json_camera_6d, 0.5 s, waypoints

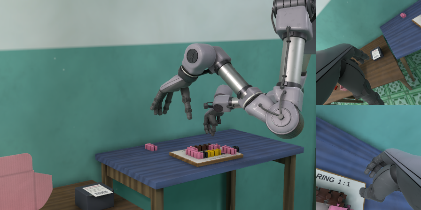R 250 129 2257, 1 98 18, -29 -17 94, 34, tips 15 22 124, 23 71 125, 5 71 126, -11 40 66, -27 37 59. L 58 28 1557, -2 99 16, 72 13 -68, 96, tips 15 12 123, 26 -105 124, 5 -106 125, -16 -106 122, -40 -102 103. Base. Camera 611, -1 -98 -18
{"right": {"position": [0.250, 0.129, 2.257], "rotation": [-0.957, 0.057, -0.284, -0.289, -0.166, 0.943], "gripper": 0.034, "thumb": [0.015, 0.022, 0.124], "index": [0.023, 0.071, 0.125], "middle": [0.005, 0.071, 0.126], "ring": [-0.011, 0.040, 0.066], "little": [-0.027, 0.037, 0.059]}, "left": {"position": [0.058, 0.028, 1.557], "rotation": [0.692, -0.108, 0.714, 0.722, 0.125, -0.680], "gripper": 0.096, "thumb": [0.015, 0.012, 0.123], "index": [0.026, -0.105, 0.124], "middle": [0.005, -0.106, 0.125], "ring": [-0.016, -0.106, 0.122], "little": [-0.040, -0.102, 0.103]}, "base": [0.000, 0.000, 0.000]}

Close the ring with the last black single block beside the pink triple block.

{"right": {"position": [0.278, 0.139, 2.215], "rotation": [-0.969, -0.033, 0.243, 0.245, -0.174, 0.954], "gripper": 0.034, "thumb": [0.015, 0.022, 0.125], "index": [0.023, 0.071, 0.125], "middle": [0.005, 0.072, 0.126], "ring": [-0.011, 0.040, 0.066], "little": [-0.027, 0.037, 0.059]}, "left": {"position": [0.058, 0.028, 1.557], "rotation": [0.692, -0.108, 0.714, 0.722, 0.126, -0.680], "gripper": 0.096, "thumb": [0.015, 0.012, 0.123], "index": [0.026, -0.105, 0.124], "middle": [0.005, -0.106, 0.125], "ring": [-0.016, -0.106, 0.122], "little": [-0.040, -0.102, 0.103]}, "base": [0.000, 0.000, 0.000]}
